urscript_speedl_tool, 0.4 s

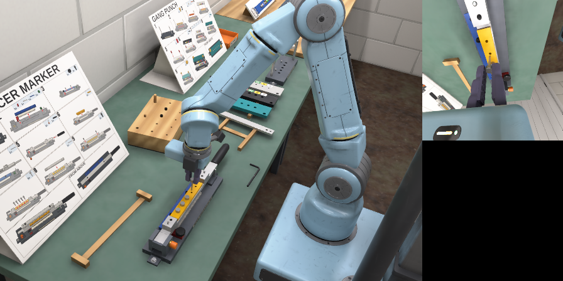R 22 747 787, 0 100 0, 91 0 -41, 10. Base. Camera 1717, 5 62 78, 100 -9 0

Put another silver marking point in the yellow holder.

speedl(in_tool([0.001, 0.000, 0.022, 0.00, 0.00, 0.00]), a=5)
rq_move(255)
set_base([0.000, 0.000, 0.000])
